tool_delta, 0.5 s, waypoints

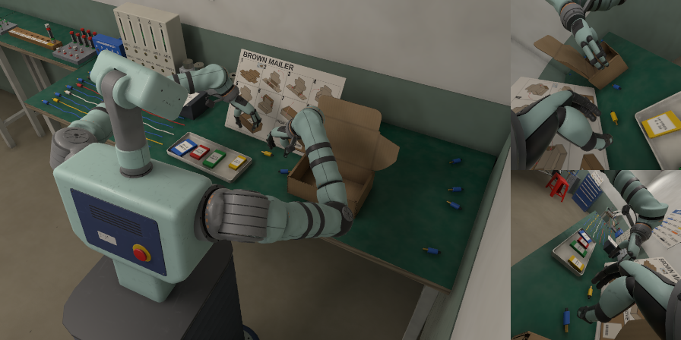R 27 906 1022, -4 100 8, -72 -9 69, 44, tips 13 11 105, 18 68 105, 4 68 105. L -76 911 1158, 0 100 0, -96 0 28, 34, tips 13 -16 105, 17 -63 105, 3 -62 105. Base. Camera 1037, -4 70 72, 100 5 0

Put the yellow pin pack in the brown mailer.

R501501500500500500501t500500500i500500500 L500501500500500500501t500500499i500500500m500500500 B549599543
